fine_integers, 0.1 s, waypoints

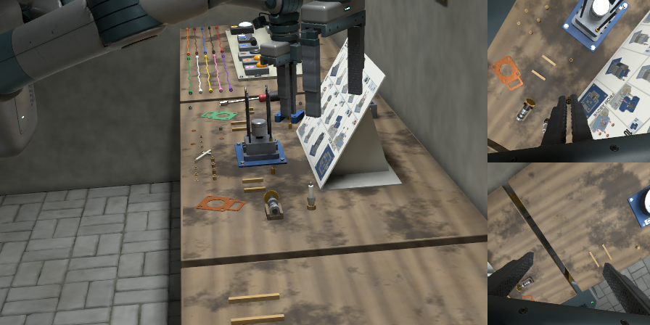R 732 -406 348, 0 1 -100, -64 -77 0, 128. L 705 72 182, 1 0 -100, 70 72 0, 9. Base. Camera 515 -1672 734, 4 93 -36, 100 -7 -6
73204,-40635,34776,-29455,10740,62,12800,70456,7202,18222,11833,29043,13,854,0,0,0

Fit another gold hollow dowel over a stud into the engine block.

73187,-40560,34821,-29536,10619,32,12800,63973,23608,23310,11972,29074,-14,9,0,2,-1
